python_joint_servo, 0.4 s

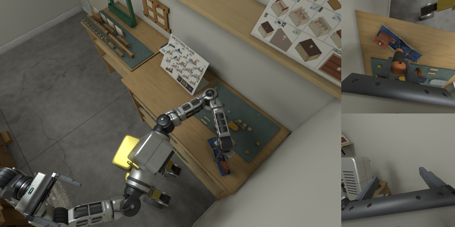R joints 58 145 47 70 -38 115 -158, -39 -273 683, 97 6 -24, 8 -99 7, 110. L joints 102 53 -91 116 -86 98 -57, 399 226 185, 6 11 -99, -88 48 0, 31. Torso joints 436. Base. Camera 314 -164 1321, -23 41 -88, 93 37 -7
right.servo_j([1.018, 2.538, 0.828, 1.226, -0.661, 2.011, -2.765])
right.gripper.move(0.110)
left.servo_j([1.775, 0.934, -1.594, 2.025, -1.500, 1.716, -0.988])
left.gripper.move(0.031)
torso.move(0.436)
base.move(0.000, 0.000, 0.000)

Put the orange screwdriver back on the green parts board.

left.servo_j([1.822, 0.932, -1.551, 2.001, -1.440, 1.766, -0.994])
left.gripper.move(0.000)
